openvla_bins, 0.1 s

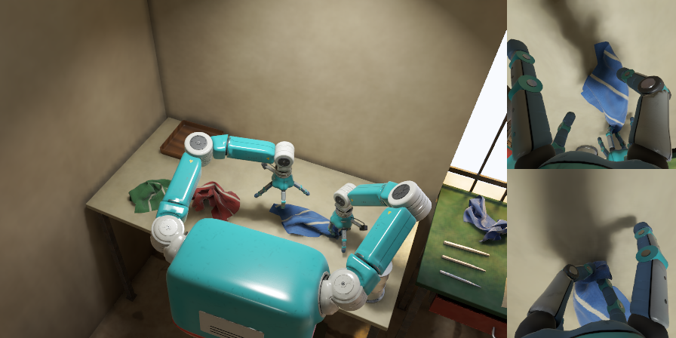R 322 242 1777, 1 70 71, -100 6 -4, 0, tips 0 -1 122, 75 0 122, 0 11 121, -75 0 122. L 104 102 1758, 0 71 71, -5 -71 71, 83, tips 0 52 123, 94 0 111, 0 -45 123, -96 0 108. Base. Camera 1460, 0 -71 -71

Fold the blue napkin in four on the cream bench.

128 128 128 128 128 128 0 128 128 128 128 128 128 128 128 128 128 128 128 130 131 128 128 138 137 133 128 126 128 128 128 128 128 131 128 128 128 128 128 128 128
